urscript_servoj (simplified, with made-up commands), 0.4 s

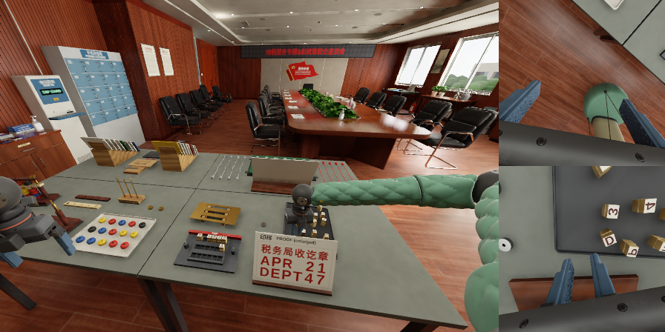R joints 87 70 -109 120 -103 71 67, 610 -384 101, 0 0 -100, -24 -97 0, 24. L joints 103 79 -104 125 -89 87 -134, 593 431 293, 0 0 -100, 0 -100 0, 110. Torso joints 754. Camera 148 -25 740, 84 -25 -48, -28 -96 0
right: servoj([1.5106, 1.2187, -1.8999, 2.1012, -1.7965, 1.2458, 1.1669])
right: rq_move(199)
left: servoj([1.7896, 1.3705, -1.8068, 2.1809, -1.5508, 1.5205, -2.3360])
left: rq_move(0)
set_torso([0.754])

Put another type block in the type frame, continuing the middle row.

right: servoj([1.5013, 1.3493, -1.9151, 2.1230, -1.8127, 1.2248, 1.3519])
left: servoj([1.7888, 1.3690, -1.8074, 2.1793, -1.5513, 1.5201, -2.3363])
